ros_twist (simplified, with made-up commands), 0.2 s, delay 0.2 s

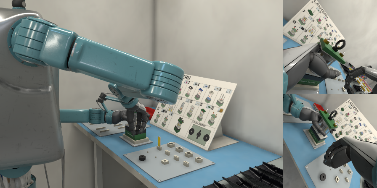R 432 -49 93, 0 0 -100, 93 37 0, 18, tips 15 31 124, 24 65 125, 6 63 125. L 503 44 105, 8 -100 0, -100 -8 0, 61, tips 16 -11 124, 24 -91 125, 7 -83 125. Base. Camera -88 -911 455, 52 83 -21, 85 -53 1

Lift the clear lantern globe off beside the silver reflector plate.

right_twist: {linear: {x: -0.011, y: -0.010, z: -0.102}, angular: {x: 0.00, y: 0.00, z: 0.00}}
right_gripper: {position: 0.003}
right_thumb: {thumb_x: 0.000, thumb_y: 0.000, thumb_z: 0.000}
right_index: {index_x: 0.000, index_y: 0.000, index_z: 0.000}
right_middle: {middle_x: 0.000, middle_y: 0.000, middle_z: 0.000}
left_twist: {linear: {x: 0.000, y: 0.000, z: 0.000}, angular: {x: 0.00, y: 0.00, z: 0.00}}
left_gripper: {position: 0.061}
left_thumb: {thumb_x: 0.000, thumb_y: 0.000, thumb_z: 0.000}
left_index: {index_x: 0.000, index_y: 0.014, index_z: 0.000}
left_middle: {middle_x: 0.000, middle_y: 0.000, middle_z: 0.000}
cmd_vel: {linear: {x: 0.000, y: 0.000}, angular: {z: 0.00}}
